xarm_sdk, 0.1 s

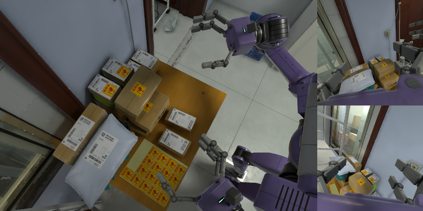R 566 -72 605, 76 65 -7, 65 -75 14, 128. L 452 253 607, 93 -36 -7, -36 -93 -1, 128. Camera 455 351 1172, 18 -31 -93, -86 -51 0
right.set_servo_cartesian([566.4, -72.3, 604.6, 115.8, -80.7, 104.8])
right.set_gripper_position(850)
left.set_servo_cartesian([452.4, 252.7, 607.3, -172.0, -85.9, -29.2])
left.set_gripper_position(850)

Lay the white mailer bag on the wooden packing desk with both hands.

right.set_servo_cartesian([567.6, -64.5, 596.6, 113.0, -78.8, 107.6])
left.set_servo_cartesian([459.9, 259.5, 601.3, -142.5, -85.5, -58.2])
